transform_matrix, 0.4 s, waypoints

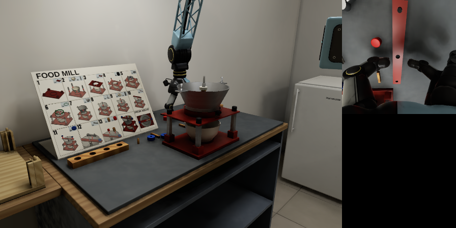R 708 -305 40, -1 -5 -100, -29 -96 5, 42, tips 0 -34 158, 30 125 157, 0 31 160, -30 125 157. Base. Camera 175 722 393, 47 -83 -29, -87 -50 0
matrix: 0.957 -0.291 -0.010 0.708 -0.291 -0.956 -0.045 -0.305 0.004 0.046 -0.999 0.040; gripper: 0.042; thumb: 0.000 -0.034 0.158; index: 0.030 0.125 0.157; middle: 0.000 0.031 0.160; ring: -0.030 0.125 0.157
base: 0.000 0.000 0.000

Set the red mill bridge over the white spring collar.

matrix: 0.957 -0.291 -0.009 0.709 -0.291 -0.956 -0.046 -0.305 0.005 0.046 -0.999 0.014; gripper: 0.043; middle: 0.000 0.032 0.160
